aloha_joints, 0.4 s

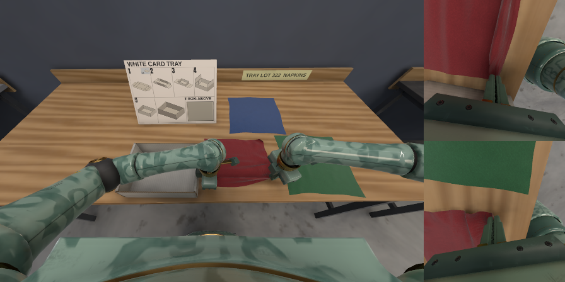R joints 70 58 -98 121 86 -85 167, 352 -246 26, 0 1 -100, -96 -28 0, 2. L joints 51 14 -79 107 91 -124 38, 331 9 26, -1 1 -100, -100 0 1, 2. Torso joints 344. Base. Head 0 54. Camera 137 0 570, 58 0 -81, 0 -100 0
[0.897, 0.251, -1.381, 1.862, 1.589, -2.163, 0.660, 0.01, 1.228, 1.009, -1.713, 2.115, 1.500, -1.489, 2.918, 0.02, 0.344, 0.000, 0.000, 0.000, 0.001, 0.948]

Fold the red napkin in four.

[0.856, 0.244, -1.360, 1.825, 1.532, -2.145, 0.606, 0.02, 1.203, 0.994, -1.714, 2.077, 1.469, -1.460, 2.896, 0.03, 0.343, 0.000, 0.000, 0.000, 0.001, 0.948]
